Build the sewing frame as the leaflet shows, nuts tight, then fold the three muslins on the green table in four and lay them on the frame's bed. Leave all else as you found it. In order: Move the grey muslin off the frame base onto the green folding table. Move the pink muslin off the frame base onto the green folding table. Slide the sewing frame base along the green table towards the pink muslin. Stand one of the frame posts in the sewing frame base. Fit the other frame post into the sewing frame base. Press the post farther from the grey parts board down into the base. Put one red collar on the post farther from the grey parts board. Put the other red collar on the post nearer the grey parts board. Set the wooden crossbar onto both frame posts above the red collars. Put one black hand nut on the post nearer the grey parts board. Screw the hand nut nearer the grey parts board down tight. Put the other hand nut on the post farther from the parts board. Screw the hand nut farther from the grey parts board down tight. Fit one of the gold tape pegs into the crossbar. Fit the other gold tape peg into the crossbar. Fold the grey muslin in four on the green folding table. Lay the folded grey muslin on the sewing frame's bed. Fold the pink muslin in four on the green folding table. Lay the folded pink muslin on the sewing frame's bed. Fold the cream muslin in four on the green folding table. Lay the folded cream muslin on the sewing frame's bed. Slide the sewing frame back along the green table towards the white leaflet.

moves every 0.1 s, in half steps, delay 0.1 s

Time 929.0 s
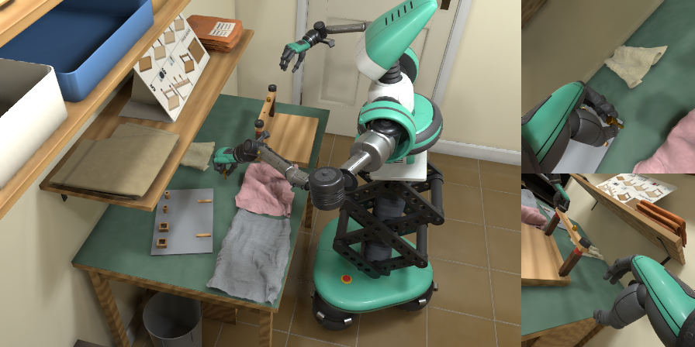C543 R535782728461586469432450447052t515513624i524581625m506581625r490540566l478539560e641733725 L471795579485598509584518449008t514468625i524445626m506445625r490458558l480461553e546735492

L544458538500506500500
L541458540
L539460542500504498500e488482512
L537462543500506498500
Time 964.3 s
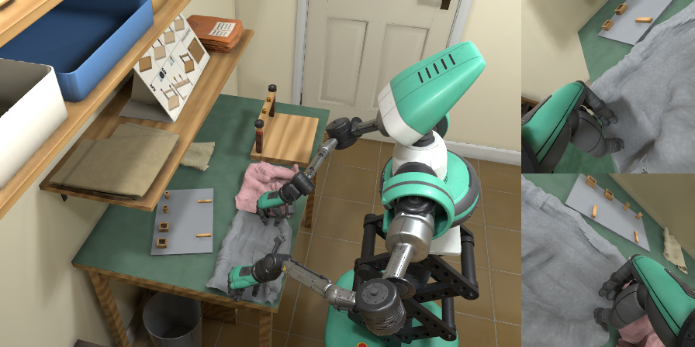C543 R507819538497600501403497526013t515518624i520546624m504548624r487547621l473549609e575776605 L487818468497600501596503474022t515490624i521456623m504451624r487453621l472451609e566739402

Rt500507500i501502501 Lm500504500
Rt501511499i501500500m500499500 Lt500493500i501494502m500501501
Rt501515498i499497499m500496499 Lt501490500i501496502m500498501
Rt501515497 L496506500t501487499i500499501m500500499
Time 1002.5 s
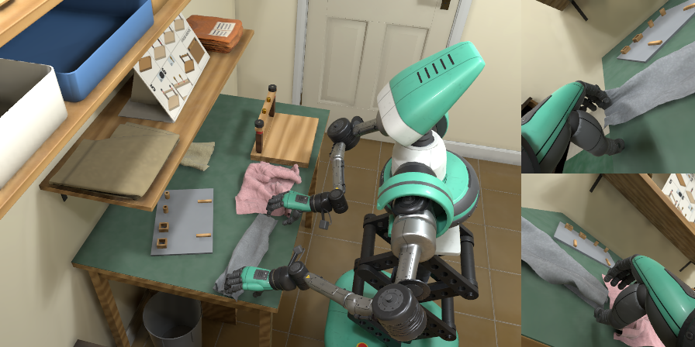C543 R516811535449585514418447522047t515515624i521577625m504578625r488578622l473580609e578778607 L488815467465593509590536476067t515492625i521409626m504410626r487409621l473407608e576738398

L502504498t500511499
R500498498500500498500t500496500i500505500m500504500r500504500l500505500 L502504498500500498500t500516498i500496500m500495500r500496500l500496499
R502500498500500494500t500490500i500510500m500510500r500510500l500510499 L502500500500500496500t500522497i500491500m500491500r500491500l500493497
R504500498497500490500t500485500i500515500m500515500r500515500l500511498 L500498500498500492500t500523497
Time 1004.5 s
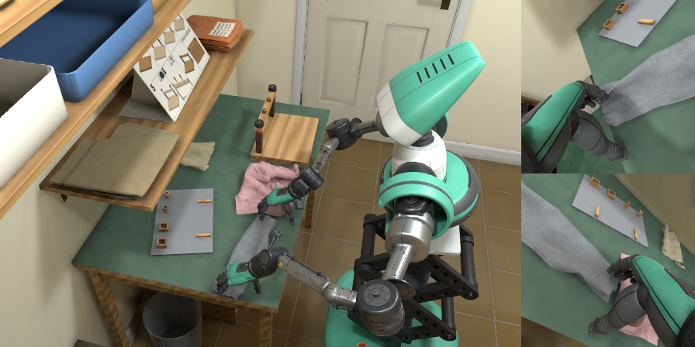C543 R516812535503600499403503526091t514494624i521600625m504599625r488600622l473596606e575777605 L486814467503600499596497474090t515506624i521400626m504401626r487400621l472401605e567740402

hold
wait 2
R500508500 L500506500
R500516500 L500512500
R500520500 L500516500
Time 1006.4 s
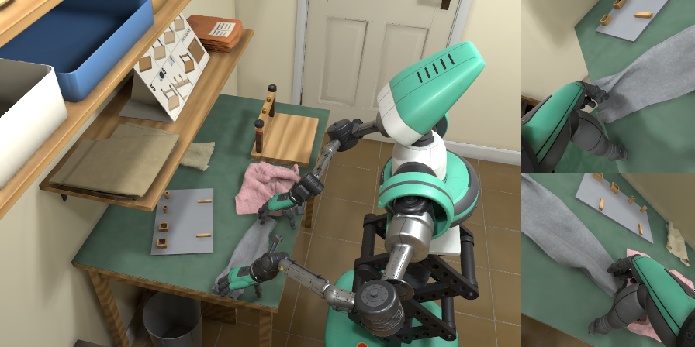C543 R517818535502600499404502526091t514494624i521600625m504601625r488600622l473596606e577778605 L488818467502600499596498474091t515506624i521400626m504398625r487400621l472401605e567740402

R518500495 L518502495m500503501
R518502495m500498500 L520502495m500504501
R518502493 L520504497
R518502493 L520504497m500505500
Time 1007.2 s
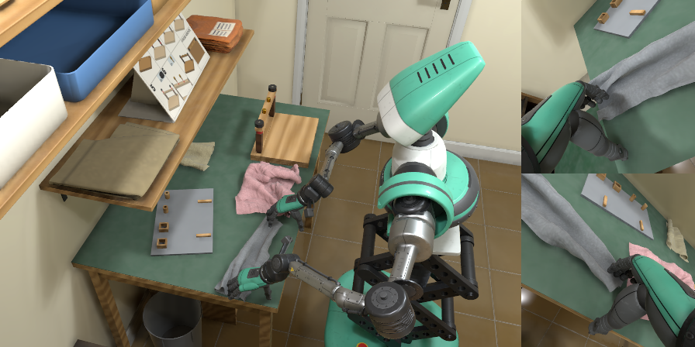C543 R524818532502600499403502526091t514494624i521600625m504600625r488600622l473596606e578780605 L495818465502600499596498474091t515506624i521400626m504400625r487400621l472401605e572739400

R516502493 L518504495m500504501
R514502495 L514504497m500504500
R510502497m500497500 L512504497
R506502500 Lm500504500
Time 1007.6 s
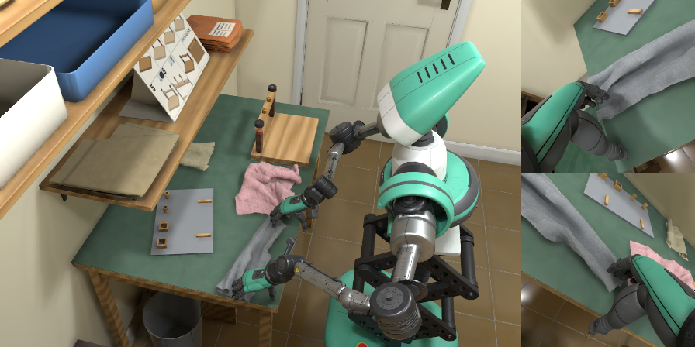C543 R527818531502600499403502526091t514494624i521600625m504600625r488600622l473596606e579781605 L498818465502600499596498474090t515506624i521401626m504400626r487400621l472401605e574738399

Rm500496500
hold
Lm499504501
hold
R502502498m499498501 L506502500
R506502498 L510502497m499505500
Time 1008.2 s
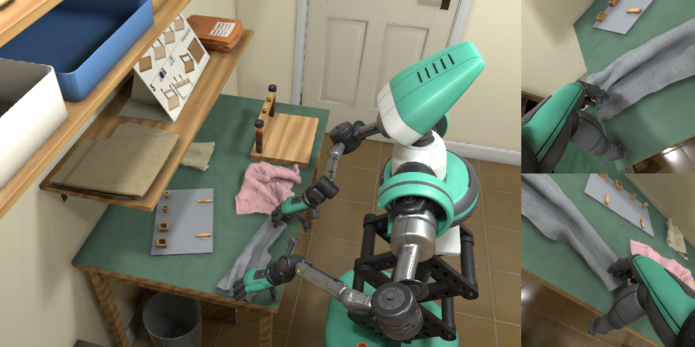C543 R527818531502600499403502526090t514494624i521600625m504599625r488600622l473596606e579781605 L498818465502600499596498474090t515506624i521401626m504400625r487400621l472401605e575738399

R510502497m500499501 L514504497m500505500
R512502497m500498501 L518504497
R512502497e498498502 L522502497
R514502495 L524502495
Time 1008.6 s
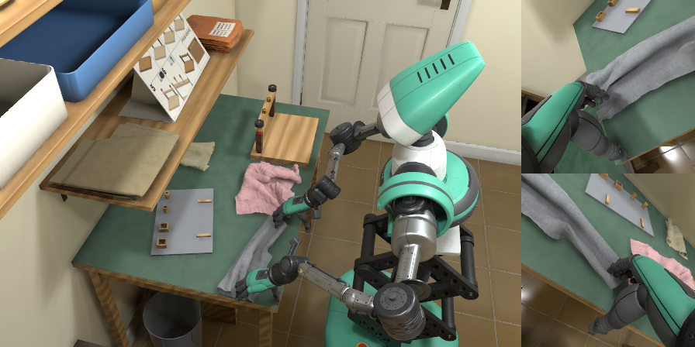C543 R529818531502600500403502526091t514494624i521600625m504600625r488600622l473596606e579782605 L501818464502600499596498474090t515506624i521401626m503400625r487400621l472401605e576737398

R514502495 L524502495
R516502495m500497500 L524502495
R516502497 L526502497
R514502497 L526502497
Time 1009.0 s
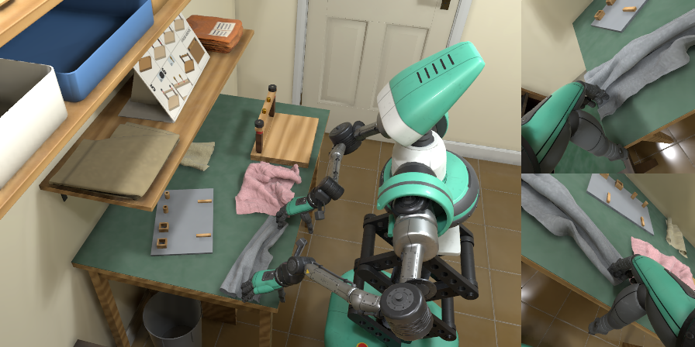C543 R531818530502600500403502526091t514494624i521600625m504600626r488600622l473596606e579782605 L505818463502600499596498474090t515506624i521401626m504401625r487400621l472401605e580736397

R514502497 L524502495
R514502495m501498500e502502502 L522502495m501503501e520500495
R516502495 L524502495
R514502495 L524502497
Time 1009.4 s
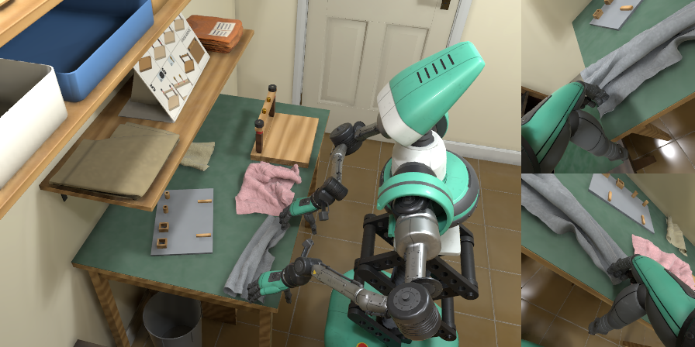C543 R534819529502600499403502526091t514494624i521600625m504600625r488600622l473596606e580782605 L510818462502600499596498474090t515506624i521401626m504400625r487400621l472401605e583734396

R514502495 L524502497
R514502495 L524502497
R516502495m500496501 L524502495
R516502495 L524502495
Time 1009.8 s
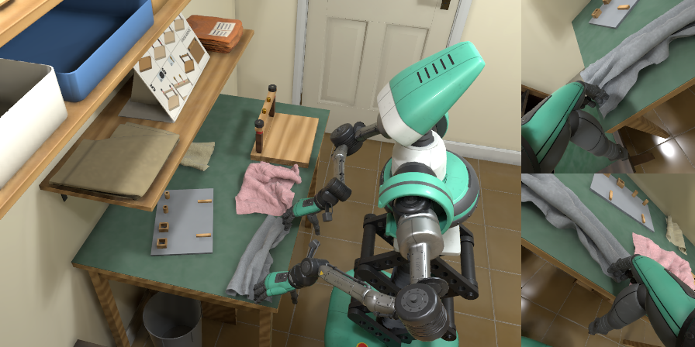C543 R537819529502600500403502526091t514494624i521600625m505600625r488600622l473596606e580783604 L514818461502600499596498474090t515506624i521401626m504400625r487400621l472401605e587734395

R516502495 L524502495
R514502495m499496501 L524502497
R514502497 L522502497
R512502497 L520502497
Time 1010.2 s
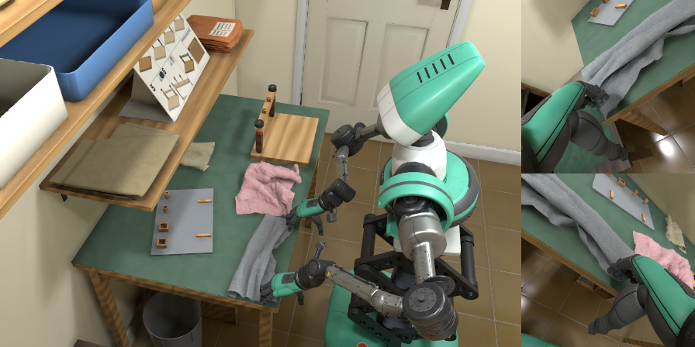C543 R540818528502600500403502526091t514494624i521600625m504600625r488600622l473596606e581784604 L519818460502600499596498474090t515506624i521401626m504400626r487400621l472401605e591732395

R510502497 L516502497m499505500
R508502498m500496500 L512502497
hold
hold
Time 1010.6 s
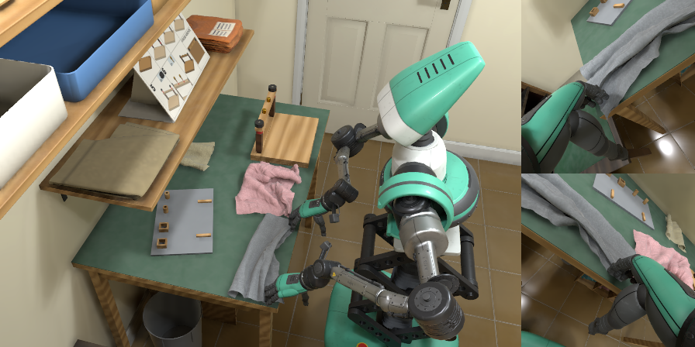C543 R542818527502600500403502526091t514494624i521600625m503600626r488600622l473596606e581784604 L522818460502600499596498474089t515506624i521401626m504401625r487400621l472401605e593731395

hold
R498490500t501506500i500495500m500494500r500496500l500494502 L498490500t500494500i500505500m500507500r500506500l500504502
R494478502t501512500i500489500m500489500r500490500l500489503 L494478500t500488500i500510500m500512500r500512500l500509504
R488464503t500512500i500489500m500488500r500489500l499487502 L488464503t500488500i500511500m500512500r500512500l500510504
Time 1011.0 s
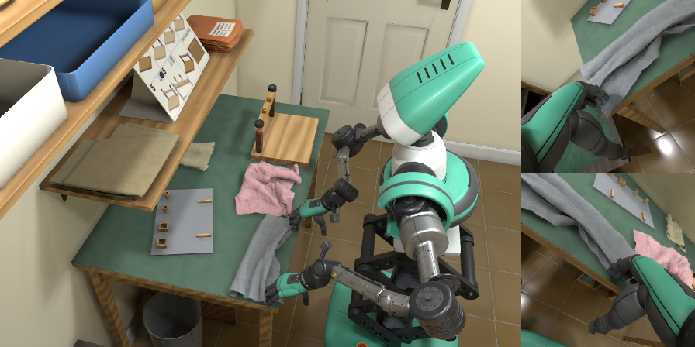C543 R542817527502600500403502526084t515497625i521597626m504595625r488598622l473592608e581784604 L522817460502600499596497474082t515502624i521404626m504406625r487403621l472403606e594731395

R484456505t500511500i500489500m500488500r500489500l499490500 L484458505t500489500i500510500m500512500r500512500l501511502
R482456509500498504500t500511500i500489500m500488500r500489500 L482456509502502504500t500488500i500511500m500512500r500512500l501512501
R483458513500494506500t500511500i500489500m500489500r500489500l500500499e487478515 L483458513502504506500t500489500i500511500m500505500r500511500l500510500
R483462521502494508500t500509500i500496500m500495500r500494500l500499500e491476523 L485462521502504508500t500497500i500509500m500505500r500505500l500504500
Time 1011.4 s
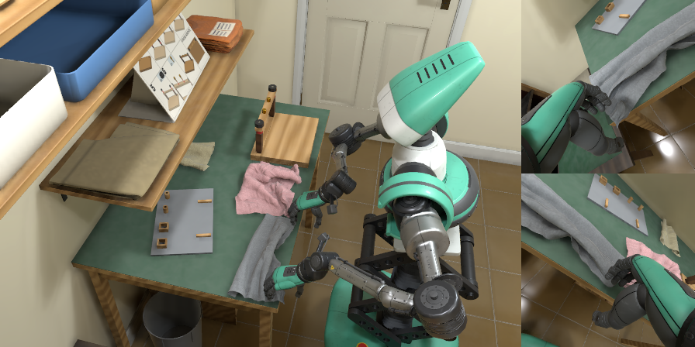C543 R538809529501600499403501525054t515512625i521582626m504580625r488583622l473579609e579782603 L518809461501600500596499473053t515487625i521418626m504421625r487420622l473418609e595730394

R482464529502496508500t500503500i500495500m500497500r500495500e497478526 L485464527502506508500t500498500m500503500r500503500l500503500
R482466535502496508500t500498500i500499500r500496500e504480534 L484466533502506508500t500501500i500501500m500501500
R482468541502494508500t500502500i500496500m500498500e508478540 L482468539502506508500t500494499i500503499m500501499
R482472545502494508500t500502500i500498500m500499500e516478545 L483472547502506508500t500499500i500501500m500501500
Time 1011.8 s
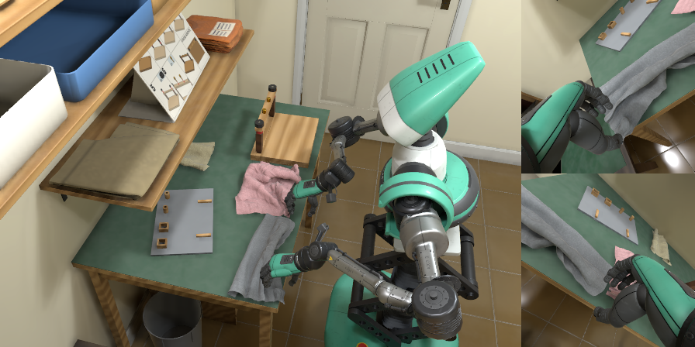C543 R535802535495600501402495521045t515516625i521577626m504576625r488576622l473578609e578777609 L515802467496600501595505469045t515484625i521424626m504424625r487424622l473422609e594730395

R483474549500496508500t500504500i500497500e521478549 L483476549502504506500t500496500i500502500
R484480545500496506500t500501500i501500500 L484480543502504506500t499500500i500499500
R488488537500496504500 L490486535502504504500t500499500
R493494520i500501500 L495492520
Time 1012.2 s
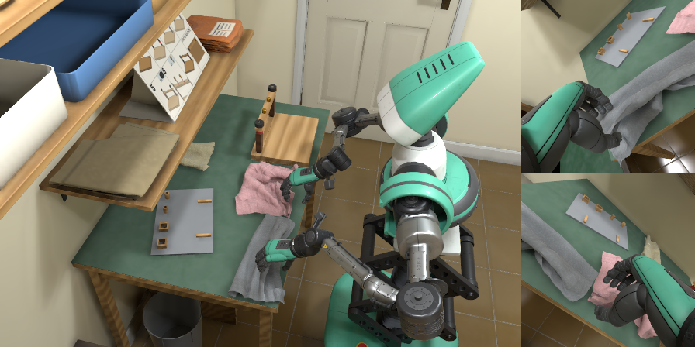C543 R531797544491600501402491518041t515519625i521575626m504575625r488575622l472578609e582773618 L512797476491600503594509466041t515481624i521426625m504425625r487424622l473422609e586733396

R498498508500500502500 L498498508500500502500
hold
hold
hold
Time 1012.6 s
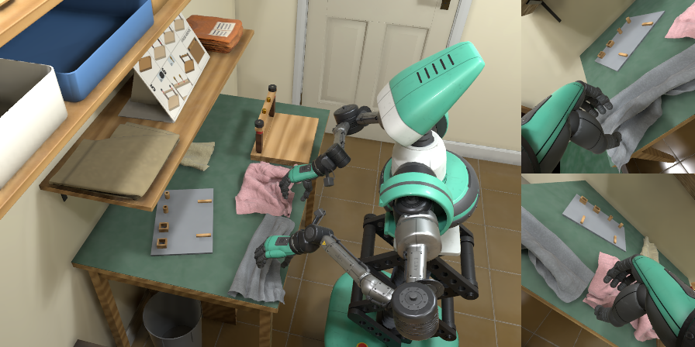C543 R530796546489599501402489517041t515519625i521575626m504575625r488575622l472578609e584772621 L511797478490599503593510466041t515481624i521425625m504425625r487424622l473422609e583734396

hold
B498502500
B493506500
B485513499
R504496496502500500500 B477520498
B470526498
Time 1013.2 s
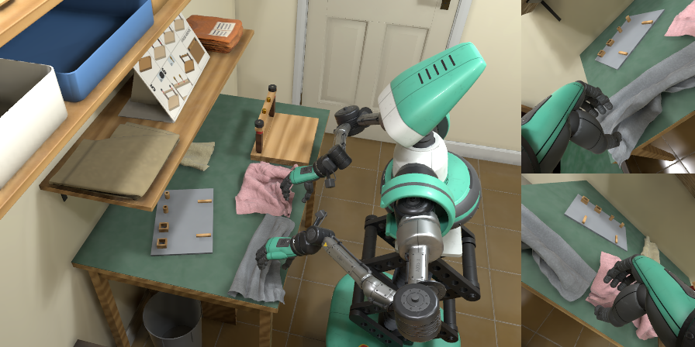C543 R532797544490599501402490518041t515519625i521575626m504575625r488575622l472578609e586772618 L513797476491600503593510466041t515481624i521425625m504425625r487424622l473422609e585734393

L504498494 B465530498
B462532497
B461533497
R500500500 B463532497
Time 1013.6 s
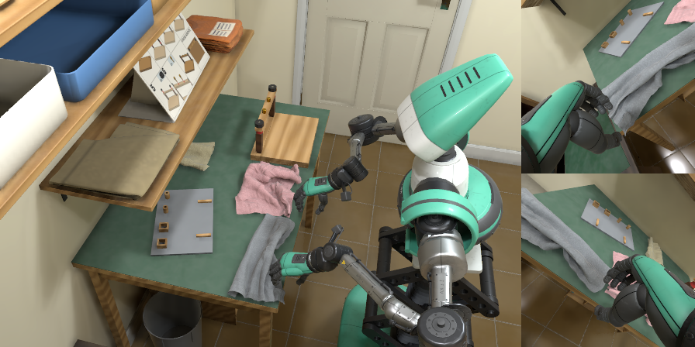C543 R543796529490599502402490518041t515519625i521575626m504575625r488575622l473578609e596772603 L523797461490599504593510465041t515481624i521425625m504425625r487424622l473422609e595734378

B466530498
B471526498
B476520499
B484513499
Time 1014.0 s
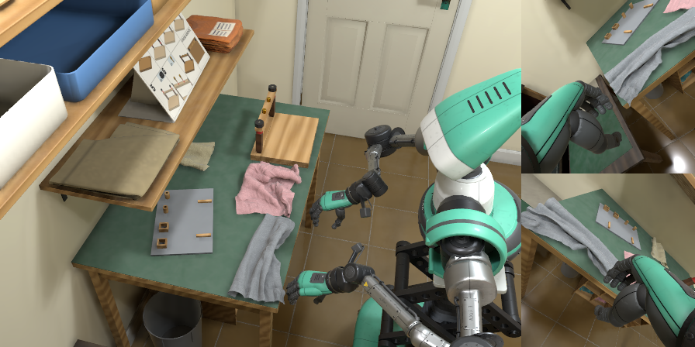C543 R554796513490599502402489519041t515519625i521575626m504575625r488575622l473578609e608772587 L534796446490599504593510464041t515481624i521425625m504425625r487424622l473422609e605734363

B492506499
hold
hold
hold
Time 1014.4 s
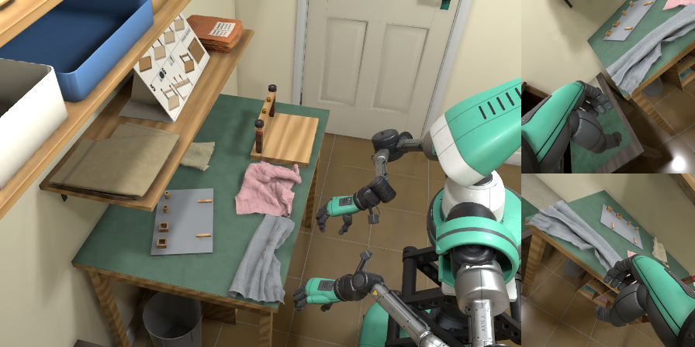C543 R558796509490599502402489519041t515519625i521575626m504575625r488575622l473578609e611772583 L537796442490599504593510464041t515481624i521425625m504425625r487424622l473422609e608734359

hold
hold
hold
hold
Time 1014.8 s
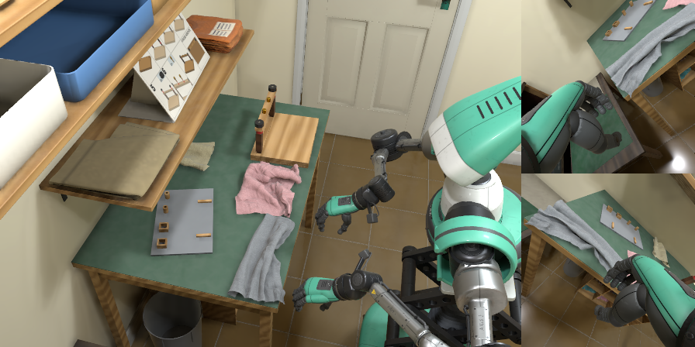C543 R557796510490599502402490519041t515519625i521575626m504575625r488575622l473578609e611772583 L537796442490599504593510464041t515481624i521425625m504425625r487424622l473422609e608734359

hold
E493494
E481485
E473479
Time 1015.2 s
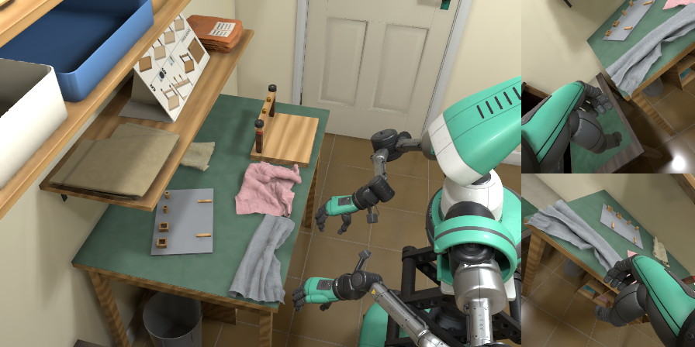C543 R557796510490599502402490519041t515519625i521575626m504575625r488575622l473578609e611772583 L537797442490599504593510464041t515481624i521425625m504425625r487424622l473422609e608734359

hold
hold
hold
hold
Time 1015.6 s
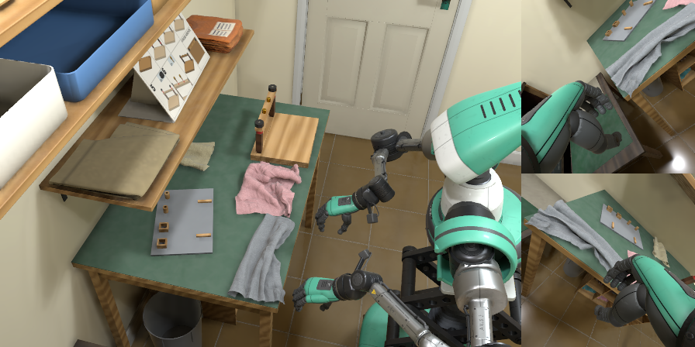C543 R557796510490599502402490519041t515519625i521575626m504575625r488575622l473578609e611772583 L537797442490599504593510464041t515481624i521425625m504425625r487424622l473422609e608734359

hold
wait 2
R499502508500500502500t500497500i500503500m500503500r500503500l500502500 L495510507500500502500t500497500i500503500m500503500r500503500l500502500
R499504518501500506500 L490522514501498504500t500495500i500505500m500505500r500505500l500504500
R499508529502500510500i500502500 L484538523503498508500m500505500r500505500l500504500
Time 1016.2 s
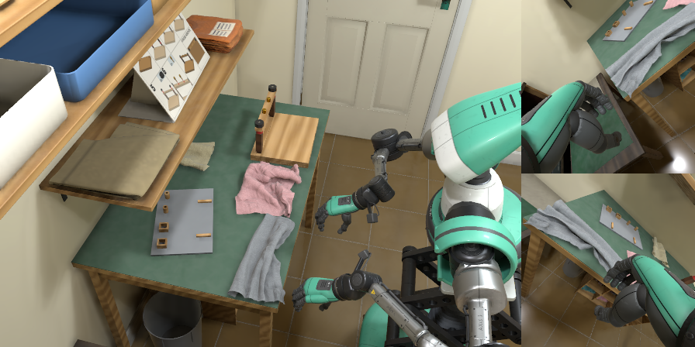C543 R557797511489599502403489519044t515518625i521576626m504576625r488577622l472579610e612772584 L536798443490599504593511464038t515480624i521427625m504426625r487426622l473423609e607734359

R496510537502502512500 L479546530504496510500t499500500i500499500m501500500r500504500l500504500
R495512543502502514500 L477548532504496511500t500495499i500502500m500501500
R497512543502502514500 L481544530504496513500t500499500m500501500
R497514543502502514500 L488536524505498515500t500495499
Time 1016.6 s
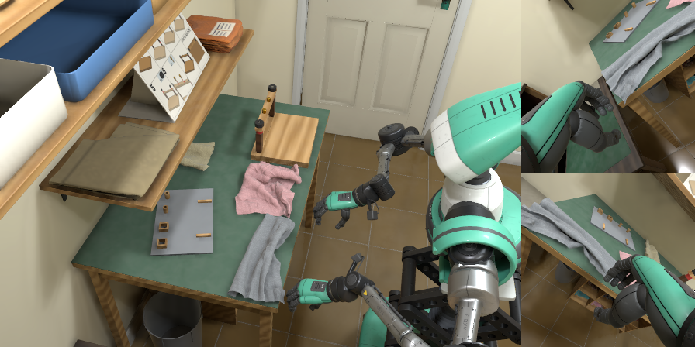C543 R556799519480598504404480520046t515516625i521578626m504578625r488578622l472580609e619771590 L531807449483598506593518467031t515476624i521429625m504429625r487430622l473428609e598738362

R497512541503502516500 L493528519507498519500t501489498i500506499m500504499
R497512539503502516500 L495524517508496521500t500498500i500501500m500501500
R496512537505502515500 L497522517508496523500t500503501i500499500
R496512537505502515500e534484523 L498520514506496523500
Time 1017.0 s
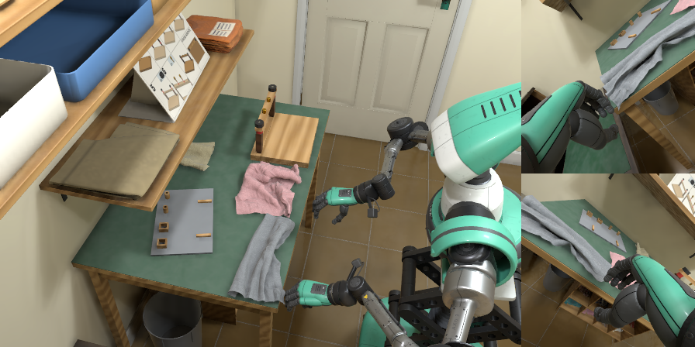C543 R555801527470595506407469520046t515516625i521578626m504578625r488578622l472580609e628769596 L529813453470595510590532470022t516470623i521433625m504432625r487431622l473428609e592743365

R496512535503502516500 L498518514506498521500
R495510533503502516500 L498516514506498521500
R495512533505504515500 L500516512506496523500t500501500
R495512533505504515500 L502514510508496523500
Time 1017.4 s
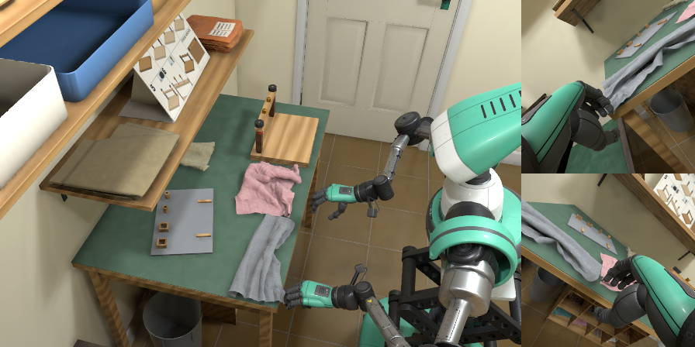C543 R554803534459591509411458521046t515516625i521578626m504578625r488578622l472580609e635766600 L528817456455588513584547474028t515475624i521431625m504431625r487431622l473428609e589748367

R495512533503504516500 L502512510508498523500
R495510531503504516500 L501510506506498521500
R496510527502504514500 L501508504505496519500
R497506519504502511500 L500504502505498515500
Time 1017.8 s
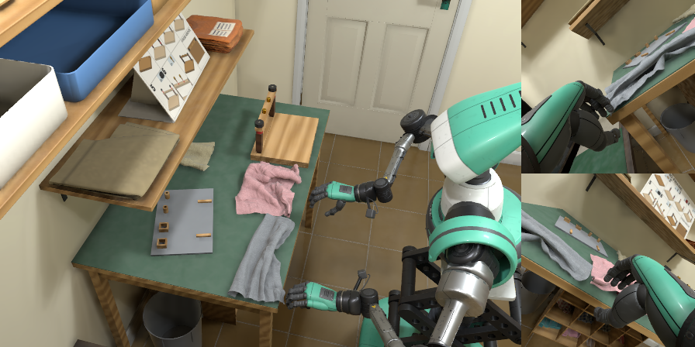C543 R552806541450586513417448522046t515516625i521578626m504578625r488578622l472580609e641765602 L528819458441579516576561478029t515475624i521431625m504431625r487431622l473428609e587753370

R498506514503500508500 L502502502504498511500
R499502508501500504500
L500500500500500502500
L500498500
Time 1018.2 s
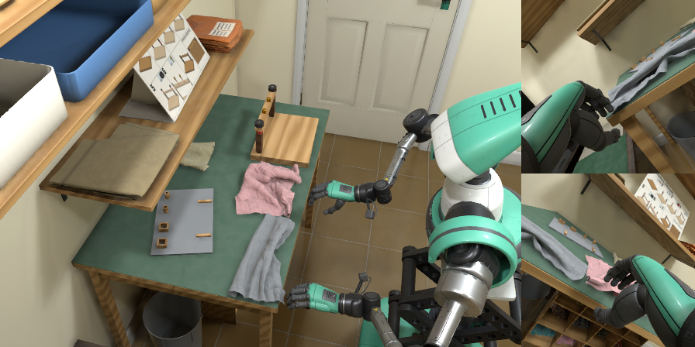C543 R552807544446583514420444521046t515516625i521578626m504578625r488578622l472580609e643765603 L528819459436575517572567481029t515475624i521431625m504431625r487431622l473428609e586756372

hold
hold
L494500503
L489500506
L483500507
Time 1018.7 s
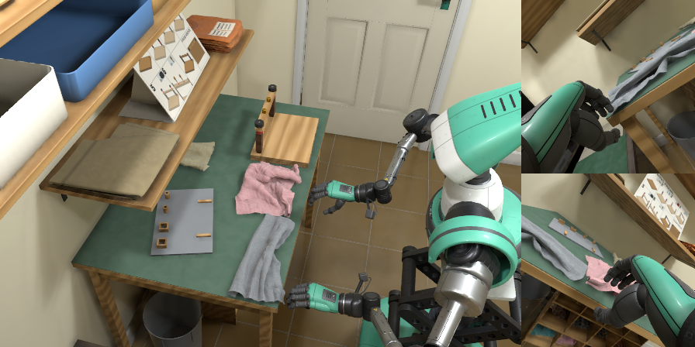C543 R552807544446583514420444522046t515516625i521578626m504578625r488578622l472580609e643765603 L528819459436575517572567480029t515475624i521431625m504431625r487431622l473428609e586756372

L481500507e486500511
L481500507
L479498508
L479500508
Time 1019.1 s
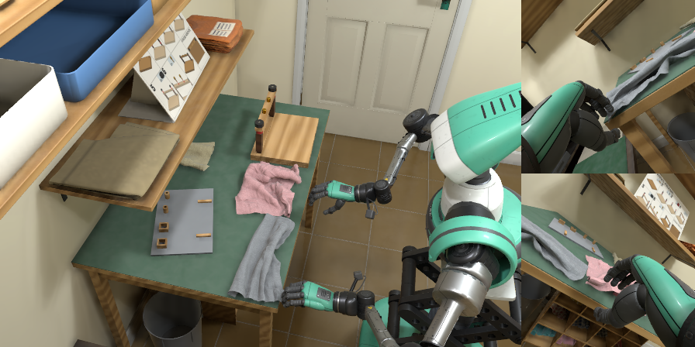C543 R552807544446583514420444522046t515516625i521578626m504578625r488578622l472580609e643765603 L524819460436575517572567480029t515475624i521431625m504431625r487431622l473428609e584756373

L479500508
L481500507
L481498505
L483498505
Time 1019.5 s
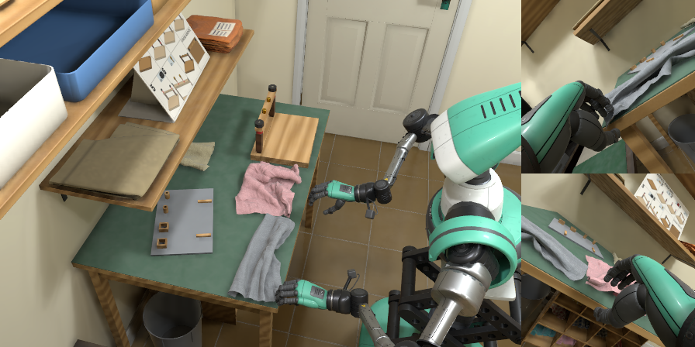C543 R552806544446583514420444522046t515516625i521578626m504578625r488578622l472580609e643765603 L520819462436575517572566480029t515475624i521431625m504431625r487431622l473428609e582757375

L487498504
L492498501
hold
L500500500
